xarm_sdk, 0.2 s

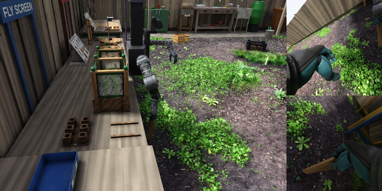R 116 -379 392, -22 27 -94, -3 -96 -27, 5, tips 15 37 124, 24 57 125, 6 58 124, -10 43 56. L 439 229 729, 0 0 -100, -49 87 -1, 44, tips 15 -17 124, 24 -76 125, 6 -77 126, -10 -40 66. Base. Camera -188 -1944 1481, 12 87 -47, 99 -13 2
right.set_servo_cartesian([116.5, -379.3, 391.6, -164.1, 12.6, 1.9])
right.set_gripper_position(46)
right.move_thumb(14.5, 37.0, 123.9)
right.move_index(24.3, 56.8, 125.2)
right.move_middle(5.8, 57.6, 124.3)
right.move_ring(-10.1, 42.7, 55.9)
left.set_servo_cartesian([439.0, 228.6, 728.9, -179.6, 0.1, -150.4])
left.set_gripper_position(389)
left.move_thumb(15.2, -17.4, 124.1)
left.move_index(23.7, -75.9, 125.2)
left.move_middle(6.5, -76.6, 125.5)
left.move_ring(-9.8, -40.0, 66.2)
base.move(0.0, 0.0, 0.0)

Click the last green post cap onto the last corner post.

right.set_servo_cartesian([117.6, -381.2, 391.6, -164.0, 12.6, 1.9])
right.set_gripper_position(0)
right.move_thumb(23.3, 81.2, 95.9)
right.move_index(18.8, 32.7, 113.0)
right.move_middle(4.7, 35.8, 110.6)
right.move_ring(-10.1, 42.7, 55.8)
left.set_servo_cartesian([439.1, 228.5, 728.9, -179.6, 0.1, -150.4])
left.set_gripper_position(391)
left.move_thumb(15.2, -17.6, 124.1)
left.move_index(23.4, -76.6, 126.0)
left.move_middle(6.4, -77.0, 124.9)
left.move_ring(-9.9, -40.3, 65.4)
base.move(0.0, -0.1, 0.0)
